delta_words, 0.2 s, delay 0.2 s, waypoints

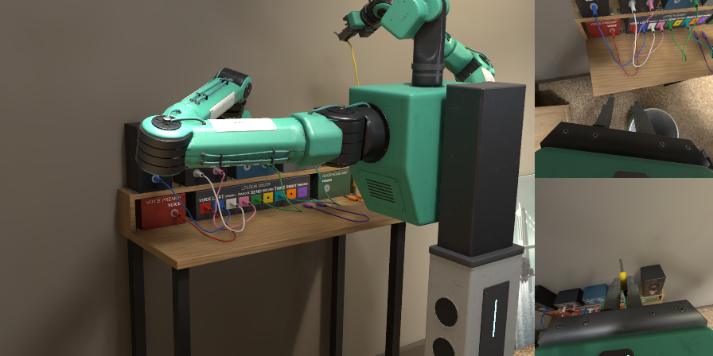R 244 58 2268, -49 47 74, 83 0 55, 12. L -108 345 1793, -12 89 45, 97 1 24, 34. Base. Camera 632, 0 22 97, 100 -1 0

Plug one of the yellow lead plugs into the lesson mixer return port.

R up 2 away 36 tipaway 0 close 12 L up 1 tipaway 0 B500500500
